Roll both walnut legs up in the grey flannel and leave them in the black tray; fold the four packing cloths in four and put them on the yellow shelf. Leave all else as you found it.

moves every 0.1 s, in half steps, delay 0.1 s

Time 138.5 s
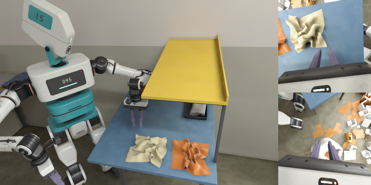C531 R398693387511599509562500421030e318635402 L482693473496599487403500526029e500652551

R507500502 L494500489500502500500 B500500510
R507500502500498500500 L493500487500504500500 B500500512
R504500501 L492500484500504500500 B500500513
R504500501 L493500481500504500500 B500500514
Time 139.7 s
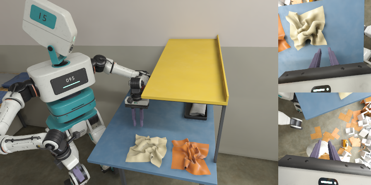C531 R419693393509599511574500432030e339635396 L484693475496599487403499524029e495655553

R503500501 L484500467500508500500 B500500522
R503500501 L484500465500508500500 B500500523
R504500501 L486500467500508500500 B500500524
L486500467499508498500 B500500524
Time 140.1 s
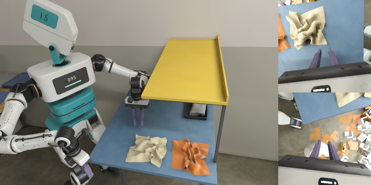C531 R428693397509599511578500438030e348635394 L484693476496599487403499523029e492656553

R503500501 L485500463499510498500 B500500524
L482500462500510500500 B500500524
R500500500500498500500 L485500463500510500500 B500500525
R500500500 L485500463500510500500 B500500525
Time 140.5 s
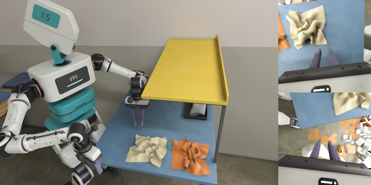C531 R436693401508599512582500443030e358635393 L484693476497599487403500523029e489656554

L485500463498510501500 B500500525
L484500461498508501500 B500500524
L482500462500510500500 B500500524
L482500462500510500500 B500500524
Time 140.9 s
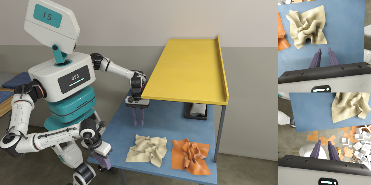C531 R447693407507599512587500451030e368635393 L484693476496599487403499522029e486656554

L485498463499510498500 B500500524
R498500501 L485500463499510498500 B500500523
R497500499500502500500 L485500463500508500500 B500500522
L485500463498508501500 B500500522
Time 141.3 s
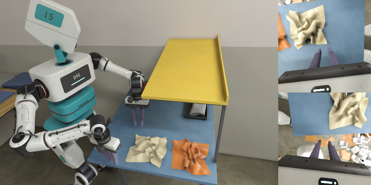C531 R455693413506599513590500457030e377635393 L484693476497599487403500523029e483655554

R497500497 L484500465498510501500 B500500521
L484500467500508500500 B500500520
R497500497 L486500467500508500500 B500500519
L487500469500508500500 B500500519
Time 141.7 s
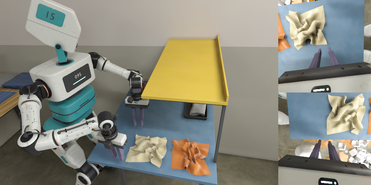C531 R461693418505599513593500462030e385635393 L484693476496599487403499523029e480654554

R497500499 L488500470500508500500 B500500518
R497500497500502500500 L488500470499508498500 B500500516
R496500495 L488500472499508498500 B500500515
R497500497 L489500474500506500500 B500500514
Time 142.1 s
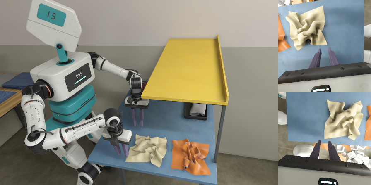C531 R466693422504599513594500467030e391635394 L483693475496599487403500524029e477653554

R497500499 L490500476498506501500 B500500513
R497500497 L490500478498506501500 B500500511
R496500495500502500500 L491500480500504500500 B500500510
R494500496 L492498482500504500500 B500500509
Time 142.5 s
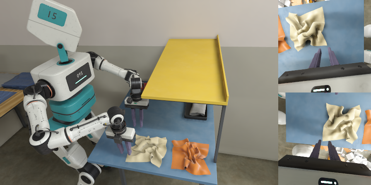C531 R469693425504599513595500470030e395635394 L483693475496599487403500525029e475652553

R494500496 L494500483500504500500 B500500507
R496500495500502500500 L495500487500504500500 B500500506
R496500495 L496500489 B500500505
R497500497 L495500491500502500500
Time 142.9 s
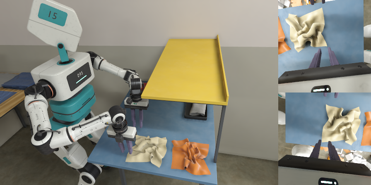C531 R470693427504599513596500471030e397635394 L483693473496599487403499525029e474651552

R496500495 L495500493
R496500495500502500500 L497500492500502500500
R497500497
hold
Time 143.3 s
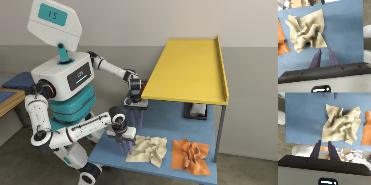C531 R470693426504599513596500471030e396635394 L482693472496599487403499526029e473651551

hold
R500502500 L500502500
R503510501498500501500 L501510496502500499500
R503518503494498502500 L501518491506500498500
R504528505492496503500 L501526485508500497500
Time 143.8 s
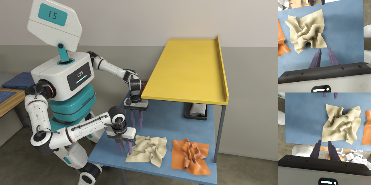C531 R470694426504599513595500470030e396636394 L482694472496599488404499526029e473651550

R506534504490496501500 L502532482509500497500
R505536502490498501500 L502534487509500497500
R504532501490498501500 L500532489509500497500
R503528501492498503500 L502528493507500495500
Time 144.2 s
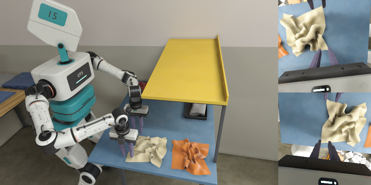C531 R471700427502600506596500473030e400638396 L482700468498600495404499527029e471650544

R503524501494498502500 L501524496505500496500
R500520500496500501500 L500520500
R499516498496500499500 L499514498502500499500
R499510498 L501510497
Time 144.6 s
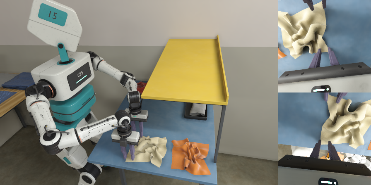C531 R471706427500600502596500474030e401640398 L483706467500600499404500526029e469651541

R500504500498500501500 L500506500502500499500
R500502500
L500500500
hold
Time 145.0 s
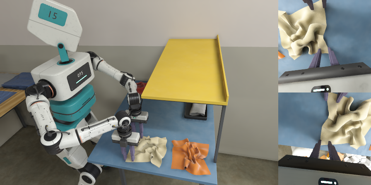C531 R471707427500600500596500474030e402640398 L483707467500600500404500526029e468651540

hold
R500504500 L500504500
R500508500 L502510499
R500512500 L502516499
R500510500 L500516500
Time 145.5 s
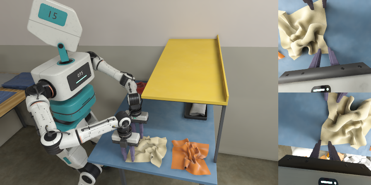C531 R471708427500600500596500474030e402641398 L483708467500600500404500526029e468652540

L500516500
R500506500
L500514500
R500508500 L500510500
hold
L500508500
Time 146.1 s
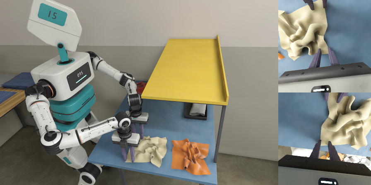C531 R471709427500600500596500474030e402641398 L483709467500600500404500527029e468652540

R500508500500500500493 L500508500500500500494
hold
hold
R500508500501500502504
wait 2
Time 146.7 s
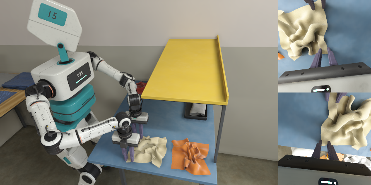C531 R471709427500600500596500474024e402641398 L483709467501600500404501527024e468652540

R500508500500500500494 L501508502501500502494
hold
L501510502
hold
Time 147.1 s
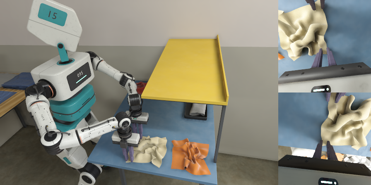C531 R471709427500600500596500474018e402641398 L483709467500600500404500527018e468652540

R500508500500500500494 L501508502500498500493
hold
L499510503
hold
R500508500501500502494 L499510503503500501494
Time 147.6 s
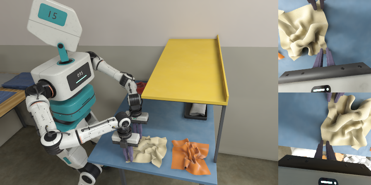C531 R471709427501600500596499474013e402641398 L483709467500600499403501526013e468652540

R500508500501500502494 L501510502503500501494
R500508500500500500495 L501510502500500500495
L501512502500500500495
hold
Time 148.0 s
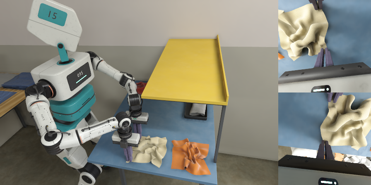C531 R471709427500600500596500474004e402641398 L483709467500600500404500526007e468652540

L501510502
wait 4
R499506498 L501508502
R499502498 L501506502
R499500498 L501502502
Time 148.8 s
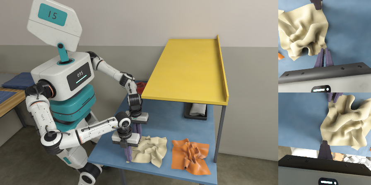C531 R471709427501600500596499474000e402641398 L483709467500600500404500526007e468652540

R500496500 L501498502
R500492500 L501494502
R500488500 L499492503
R499482503 L498486505
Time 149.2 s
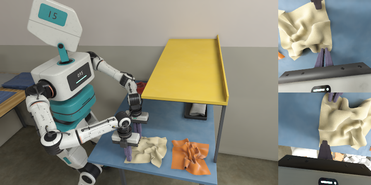C531 R471708427500600500596500474000e402641398 L483708467500600500404500526005e468652540

R498478507 L499484509
R498484507 L499486504
hold
hold
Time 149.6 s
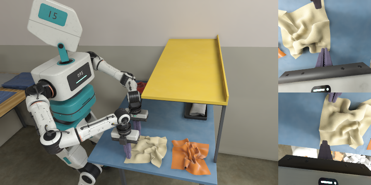C531 R471704428500600500596500474000e402639398 L483705468500600500403500526002e469651541

R501500497500500500536 L500500500
R502500495
R504502492
R504506492
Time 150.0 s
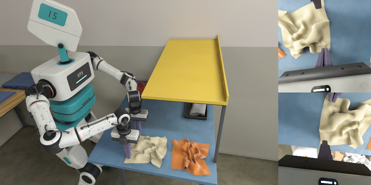C531 R471704428500600500596500474000e402639398 L483704468500600500404500526002e469651541

R502508495
R501508496
R501510497
R501512497
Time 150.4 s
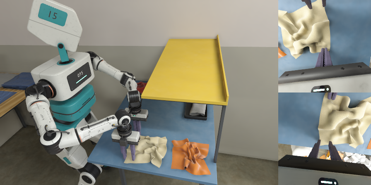C531 R471705426500600500596500474036e402640398 L483704468500600500403500526002e469651541

R502510499
R500506500
hold
hold
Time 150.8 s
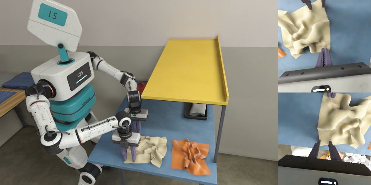C531 R472707426500600500596500474036e402640398 L483704468500600500403500526002e469651541

hold
R500504500
R500512500
R500516500
R500516500
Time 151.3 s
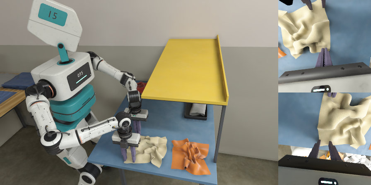C531 R472708426500600500596500474036e402641398 L483704468500600500403500526002e469651541

R500514500
hold
R500510500
hold
R500508500
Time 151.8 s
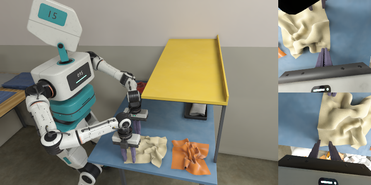C531 R472709426500600500596500474036e402641398 L482704468500600500403500526002e469651541

hold
R500508500500500500495
hold
R500506500
hold
R500508500
hold
R500508500500500500495
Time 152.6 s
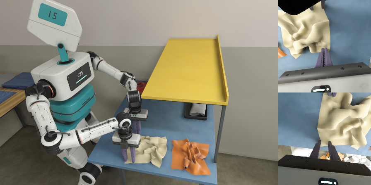C531 R472709426500600500596500474031e402641398 L483704468500600500403500526002e469651541

hold
hold
hold
R500506500500500500495
hold
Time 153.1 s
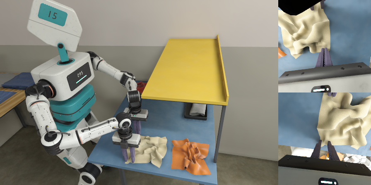C531 R472709426500600500596500474027e402641398 L482704468500600500403500526002e469651541

R500508500
hold
R500508500500500500495
hold
hold
